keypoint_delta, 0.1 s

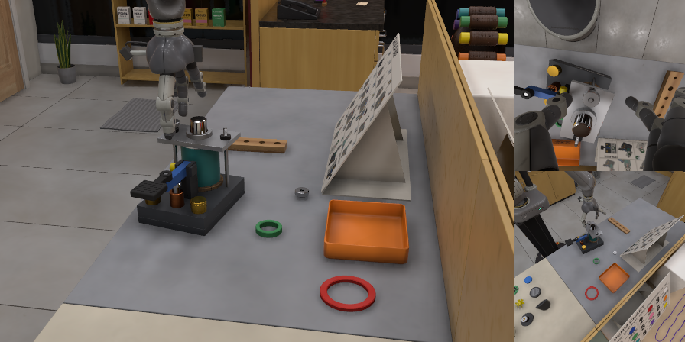R -177 448 1234, 1 100 2, 13 -2 99, 95, tips 0 -61 176, 30 124 157, 0 58 178, -30 124 157. Base. Camera 625, -1 42 91, 100 2 0

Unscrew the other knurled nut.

R502500507486500499516500502t500499500i500500501m500500500r500500500 B500500500
